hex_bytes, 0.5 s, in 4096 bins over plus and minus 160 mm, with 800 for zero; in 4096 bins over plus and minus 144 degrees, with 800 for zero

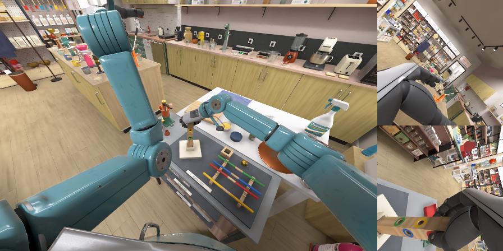R 7 437 465, -4 87 49, -100 0 -8, 20, tips 14 29 123, 24 64 125, 5 64 124. L -196 16 496, 27 -5 96, 96 0 -27, 96, tips 15 12 123, 21 -106 124, 4 -106 125. Base. Camera 672, 0 69 72, 100 0 0

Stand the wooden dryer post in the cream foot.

7C283578A800800800C647BA64B8B48248F28548038DC85D800800800800800800000800800800800800800800800800800800800
